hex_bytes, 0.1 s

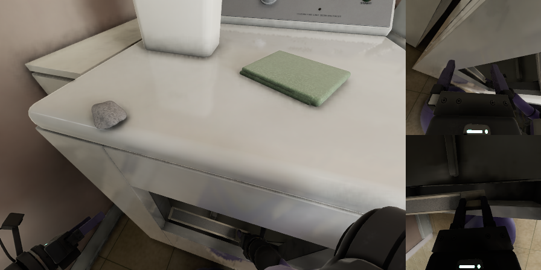R 148 658 133, -7 87 49, 95 20 -22, 27. L -273 438 121, 40 38 83, 74 -67 -5, 68. Camera 1113, 0 73 68, 100 0 0

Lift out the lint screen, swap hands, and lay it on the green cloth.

7E87BE8038CD86E801FFF800800800800800800000
